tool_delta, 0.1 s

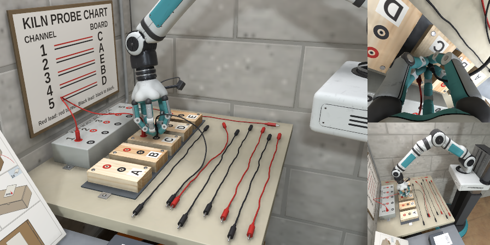R -86 410 950, 14 97 -20, -59 -8 -80, 11, tips 0 -13 144, 14 -8 146, 5 15 145, -8 9 144, -12 -5 142. Base. Camera 468, 0 38 93, 100 0 0

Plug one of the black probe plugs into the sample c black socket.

R500500500500500500519t500488502i510499500m508507501r494510502l487496503 B500500500
